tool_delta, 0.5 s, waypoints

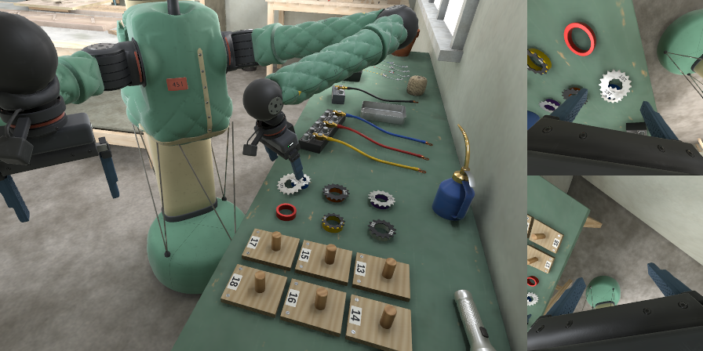R -280 320 391, 0 100 0, -89 0 -46, 110. L 62 479 734, 28 93 22, -59 -1 81, 94. Camera 562, 1 57 82, 100 -1 0

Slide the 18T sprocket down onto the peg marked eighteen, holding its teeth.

R499500500500500500500 L507500507500500500500
